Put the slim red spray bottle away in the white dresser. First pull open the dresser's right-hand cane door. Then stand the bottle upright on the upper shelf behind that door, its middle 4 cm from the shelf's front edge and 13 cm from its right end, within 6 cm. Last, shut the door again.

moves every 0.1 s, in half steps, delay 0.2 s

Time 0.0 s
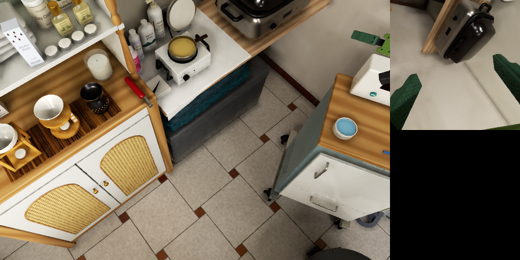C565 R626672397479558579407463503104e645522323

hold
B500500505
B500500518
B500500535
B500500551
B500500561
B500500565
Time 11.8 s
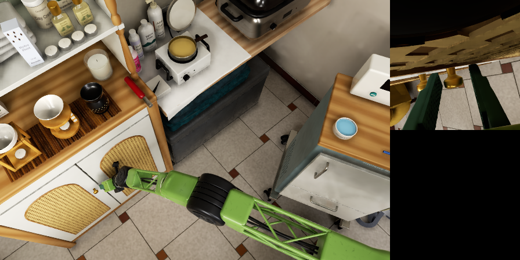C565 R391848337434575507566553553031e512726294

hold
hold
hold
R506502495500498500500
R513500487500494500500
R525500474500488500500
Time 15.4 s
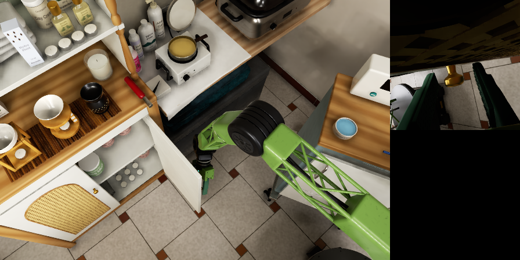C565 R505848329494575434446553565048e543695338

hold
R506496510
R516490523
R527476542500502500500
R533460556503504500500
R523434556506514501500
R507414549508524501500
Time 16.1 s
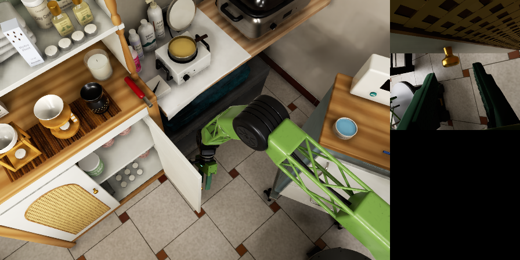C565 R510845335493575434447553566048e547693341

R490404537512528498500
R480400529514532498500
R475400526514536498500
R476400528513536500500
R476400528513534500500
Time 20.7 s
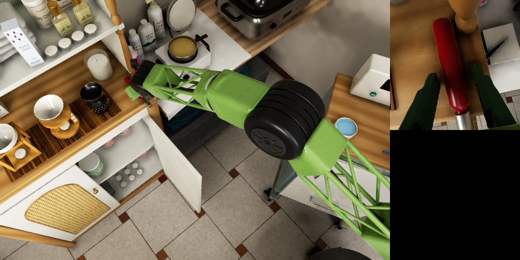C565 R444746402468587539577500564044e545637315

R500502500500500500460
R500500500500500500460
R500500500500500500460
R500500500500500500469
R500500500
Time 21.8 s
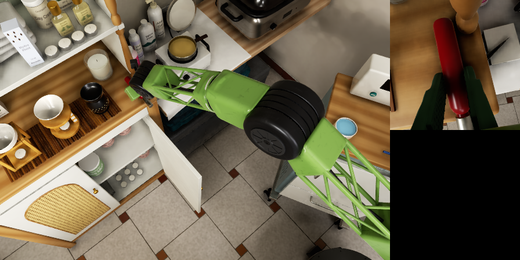C565 R444746401468586539577500564025e545637314

R509450464
R509454467
R506466476
R504480486
R502492493
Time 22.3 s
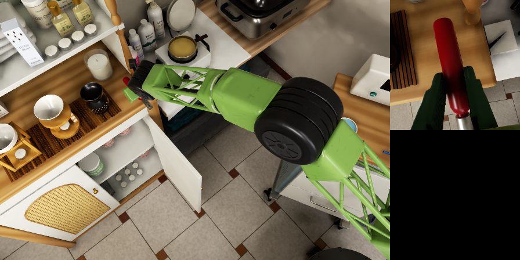C565 R446734393468586539577500564025e548626308

hold
R500500500
hold
R500500497
R500500487
R501498470500498497500
R502498446505492493500
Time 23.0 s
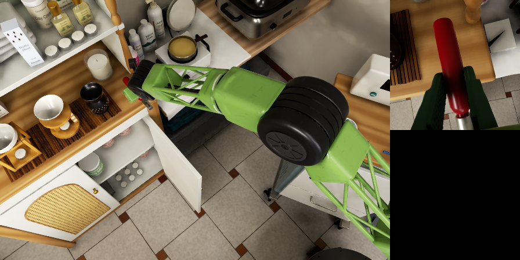C565 R446733392468586539577500564025e548623307

R503500425510484487500
R504500424513478481500
R505504431513476478500
R504508439514474476500
R502510443514474476500
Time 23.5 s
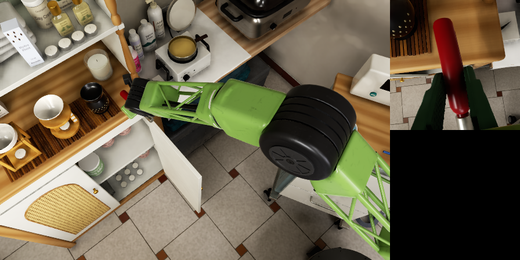C565 R447733376471587541569489572025e547617297

R502514446515474477500
R502518446515472477500
R502522446515474477500
R500526450515474477500
R498532454515474477500
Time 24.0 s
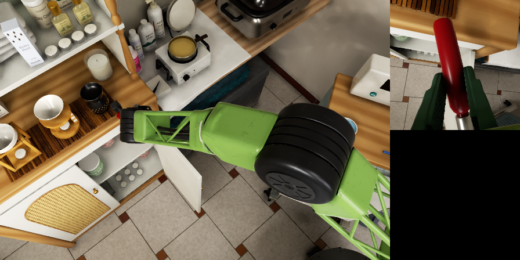C565 R447736361479586546544466583025e543614287

R498536457515474477500
R498540463515474477500
R496544467515472477500
R495548473515472477500
R495552478515474477500
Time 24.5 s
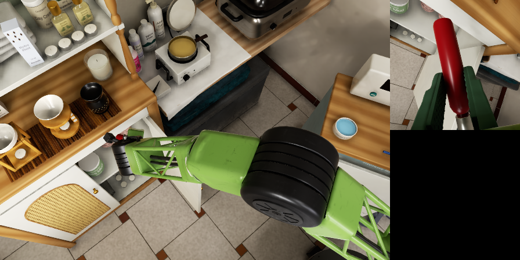C565 R447745349485583554513448584025e536617279

R494554484515474477500
R493554488516474479500
R493556495516474479500
R493556498515474477500
R493556501515472477500
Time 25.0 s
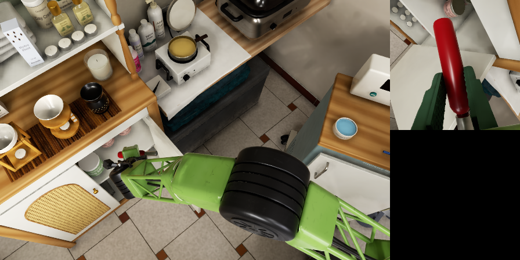C565 R446759343487578562480437575025e528627275

R490554503516472479500
R491556508516474479500
R492556509515474477500
R492556509515472477500
R492554509516472479500
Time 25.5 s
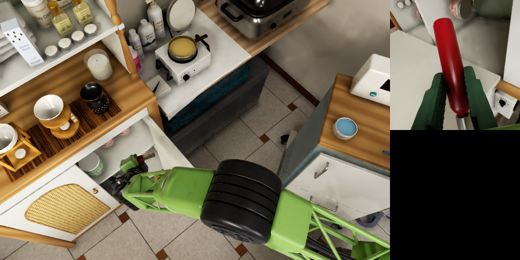C565 R443775344487571569449435557025e521640274

R489554509516474479500
R489556509515474477500
R489556509515472477500
R492554509516472479500
R492556509516474479500
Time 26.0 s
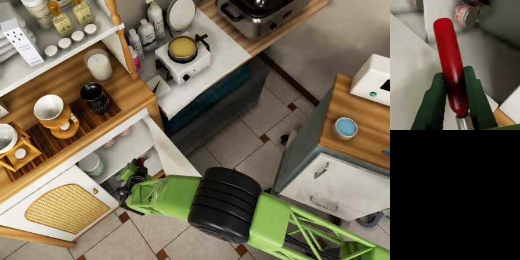C565 R441790347483564575424443532025e515655276

R488554510515474477500
R487556513515472477500
R486554514516472479500
R486554517516472479500
R484552518515472477500
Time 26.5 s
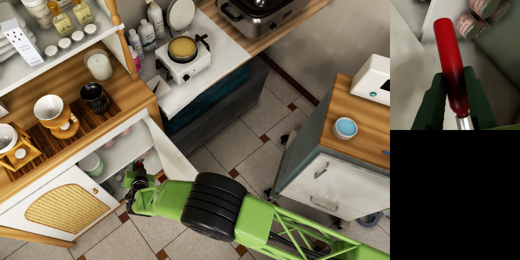C565 R438805350477558578409459503025e511671278

R482548523515474477500
R481550524516474479500
R479550528516472479500
R476550533513472478500
R472554541512476483500
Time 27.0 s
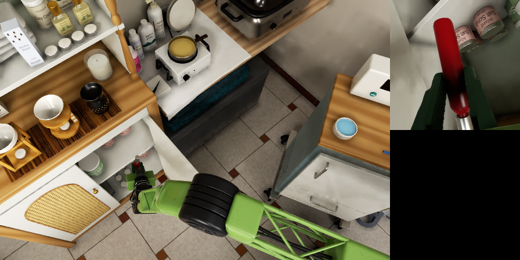C565 R433819355469552579405482475025e509687283

R469554547511480485500
R475542539506488492500
R485524526503496497500
R493510514
hold
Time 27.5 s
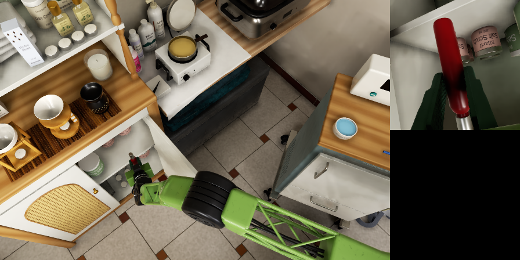C565 R426833366461550578410500455025e510706290

hold
hold
R493502511
R485504526
R473510546
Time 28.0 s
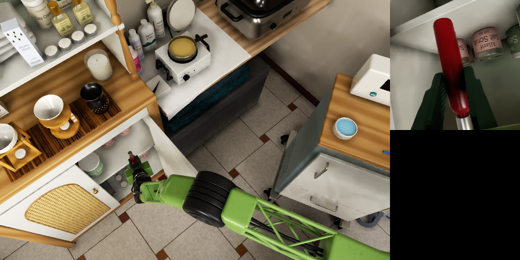C565 R425835368461549578411500455025e510709291

R462514563500498500500
R456522573498498501500
R460530570
R472534547
R485532523
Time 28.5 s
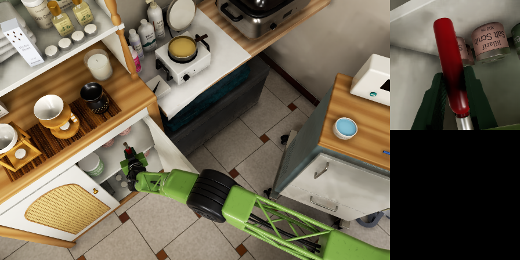C565 R417838381461550577411500455025e513722296

R495524509
R498520504
R500510500
R500504500500500500527
hold
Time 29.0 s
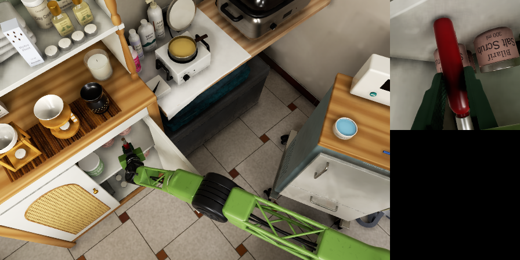C565 R413845388461550577411500455025e516739298

hold
hold
hold
hold
hold
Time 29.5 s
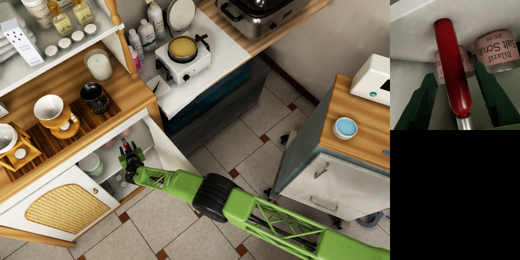C565 R413846388461550577411500455052e516740298

hold
R505498488
R514494473
R527488449499500498500
R539486425498502494500
R548482411493504488500
R560482406487506482500
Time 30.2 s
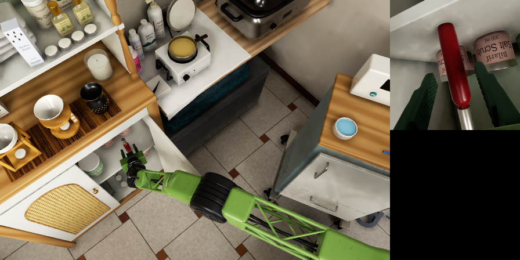C565 R416845382461550577411500455052e514731297

R568476410488510479500
R571472410488514479500
R577472415485516479500
R581466419485518479500
R582464421488518479500
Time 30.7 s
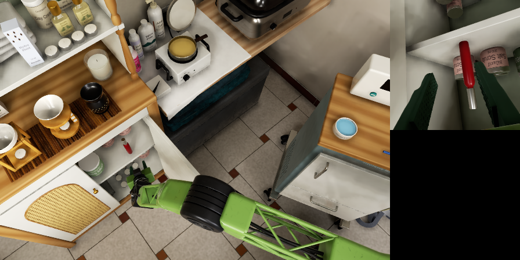C565 R432839358473561574409509460052e508704286

R580464418488518479500
R581464419488520479500
R582464421486520480500
R583464418486518480500
R581462419486518480500
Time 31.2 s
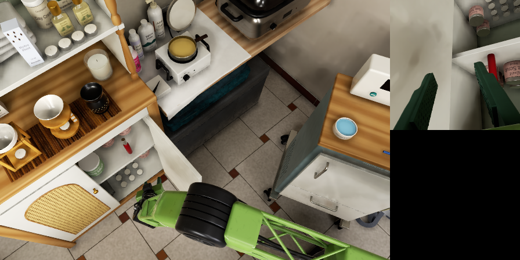C565 R454829336496572569406521473052e507681275

R581462419486520480500
R585460421486520480500
R589456426486520480500
R589454431485522482500
R593452440485524482500
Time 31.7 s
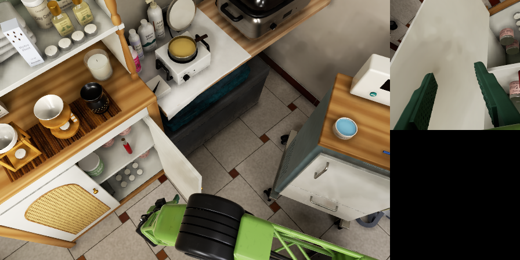C565 R476818315519579559407534485052e508663265

R599448446484526484500
R599444456483528486500
R601442468483530486500
R600442482483532486500
R597442492481534487500
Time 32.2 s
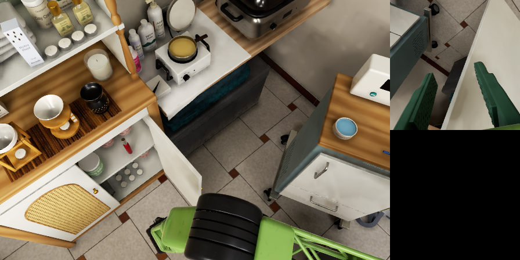C565 R502805299541581541411546499052e514645262

R592444507481536493500
R584448516482538494500
R576452525483538496500
R568458532483538498500
R563466538484538500500
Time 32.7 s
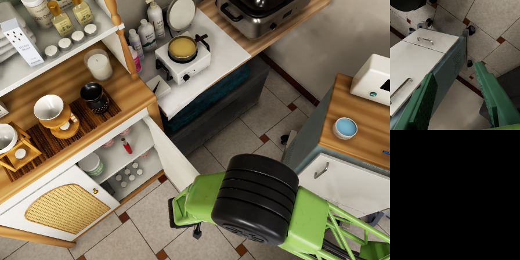C565 R527789298557581513418554518052e527629275

R556476542486538502500
R544498549487538503500
R532518557485536504500
R512544558484536506500
R491562555485536507500
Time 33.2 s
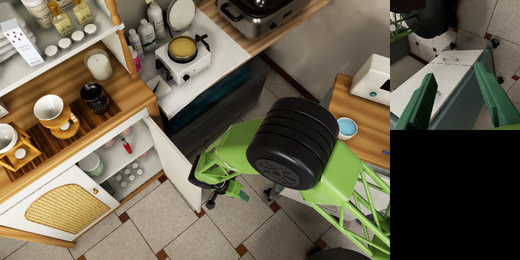C565 R543782309555582482427557538052e543622298

R474578550485534510500
R462588545485532513500
R452592540484532516500
R447594536484532516500
R444594533486530517500
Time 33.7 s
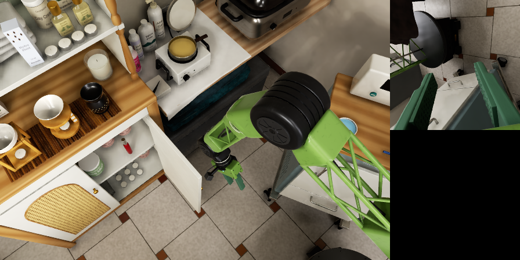C565 R540799323538581455437558551052e549641323

R442596533487528519500
R442594533488528520500
R443594535490524519500
R447588534493520516500
R452578530496516514500
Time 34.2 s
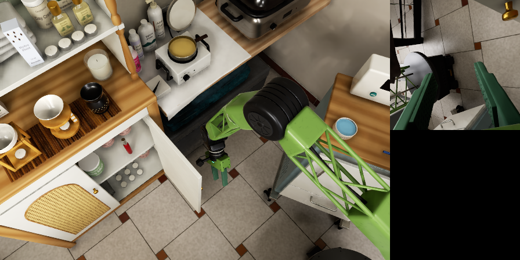C565 R525825333511577437444557560052e551670339

R465556521499512511500
R479536512501506507500
R490516506
hold
hold
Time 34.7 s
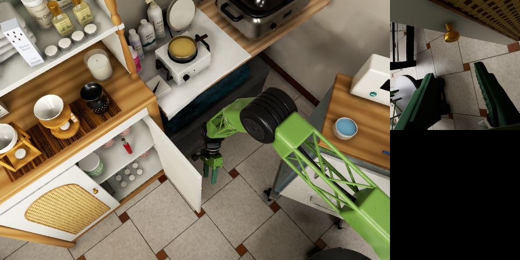C565 R515842340495575434446554565052e552691345

hold
R495504494500500500496
R488506486
R480512473
R472514463
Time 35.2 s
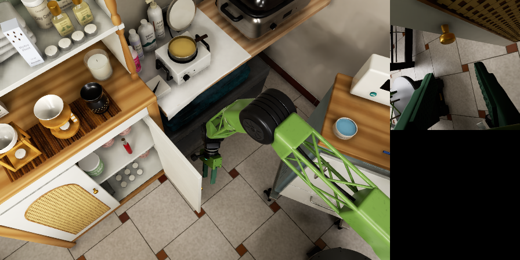C565 R514843340494575434446553565050e551692345

R470516460
R475514466
R481510474
R486508483
R494504492
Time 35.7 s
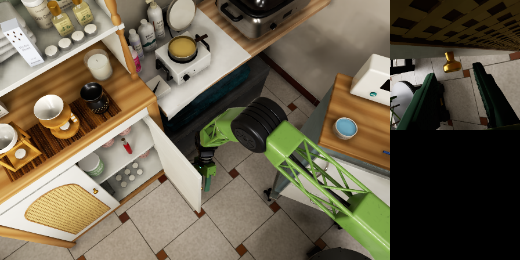C565 R507847331494575434446553565048e545694339

hold
R500500500501502502460
R500500500501502502460
R500500500500500500460
R500500500500498500464
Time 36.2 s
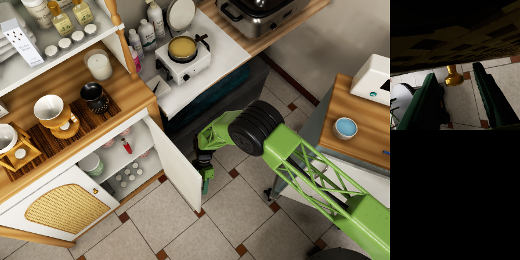C565 R505848329494575434446553565046e543695338

hold
hold
hold
hold
R491500492500504500500
R479500481500510500500
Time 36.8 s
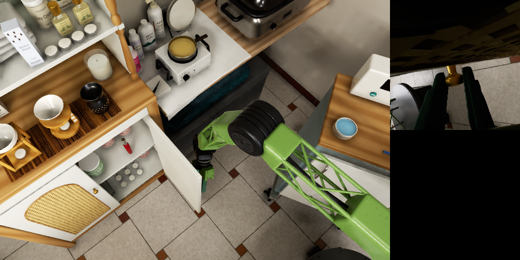C565 R505848329494575434446553565021e543695338

R457500468500518500500
R440500456498526501500
R423500452498532501500
R413500452499536498500
R406500456499536498500
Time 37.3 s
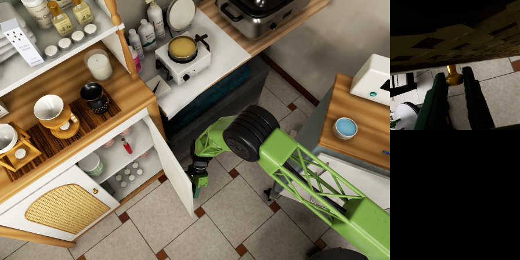C565 R495848321483575436457552574021e539694333

R404500463498536501500
R402500470498536501500
R397500476498536501500
R396500485498536501500
R397500492500538500500
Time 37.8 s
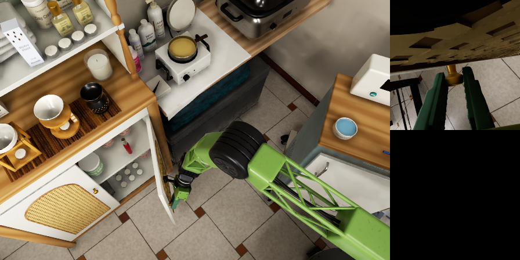C565 R469848310462575446485553584021e529693321

R395500499500538500500
R396500506500536503500
R397500513500536503500
R397500521500536500500
R399500529500538500500
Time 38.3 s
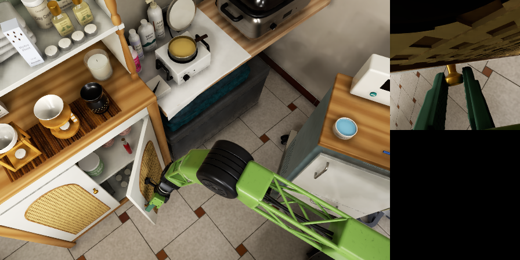C565 R441848309446575462515553584021e520697308

R402500535500538503500
R405500543500536503500
R406500550500536503500
R410500557500538503500
R417500559501536502500
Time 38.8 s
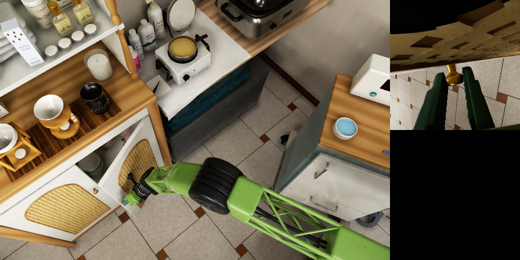C565 R414848318437575483543553573021e514705299

R429500559501532502500
R443500553500528503500
R458500543500520503500
R469500534500514503500
R478500526501510502500
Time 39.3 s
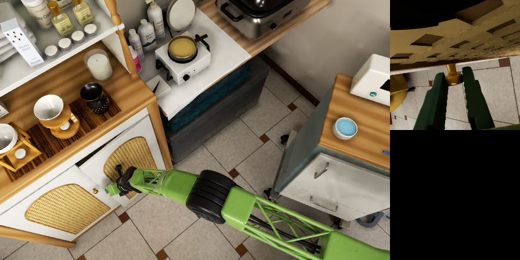C565 R396848331434575502562553559021e512719295

R485500520500508500500
hold
R497498505500502500528
hold
R498500504
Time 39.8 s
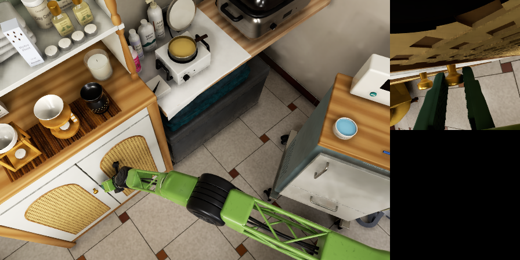C565 R391848337434575507566553553021e512726294

hold
hold
hold
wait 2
R505498496
R510494494
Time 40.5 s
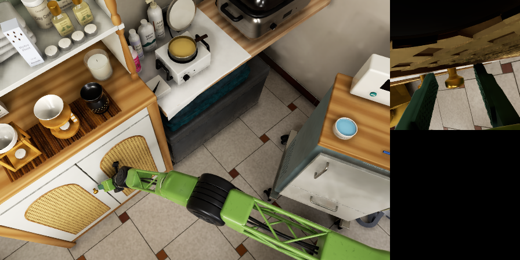C565 R391848337434575508567553553050e512726294

R518488487
R527484483
R532480479
R535480476
R538480474
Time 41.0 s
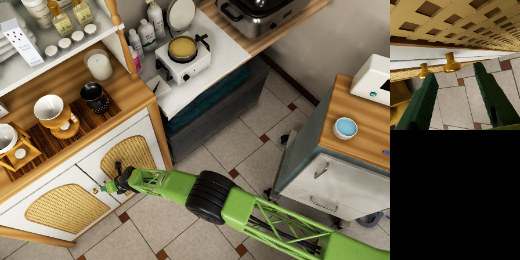C565 R396845334434575508566553553050e512718294

R542476473
R547474469
R548472467
R550472466
R544476471
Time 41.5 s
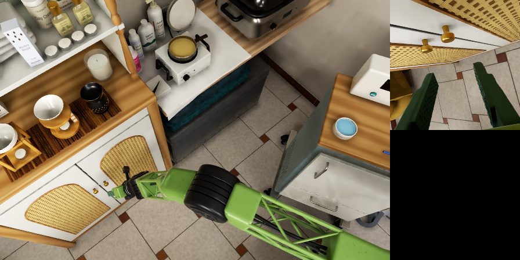C565 R407839327434575508566553553050e511701293

R529482478
R514492488
R506498495
hold
hold
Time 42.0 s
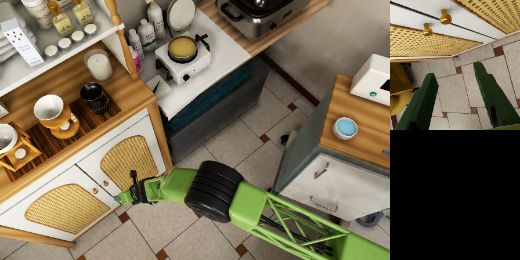C565 R415834321434575508566553553050e512688291

hold
hold
hold
hold
hold
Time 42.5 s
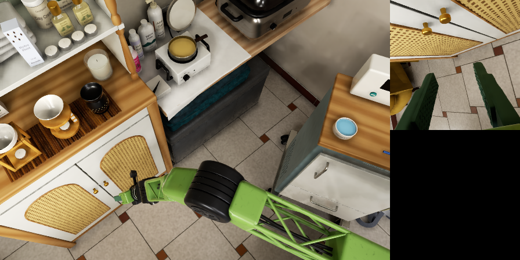C565 R415834321434575508567553553050e512688291

hold
hold
hold
hold
hold
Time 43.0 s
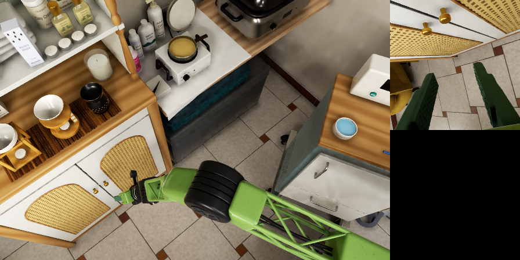C565 R415834321434575508567553553050e512688291

done
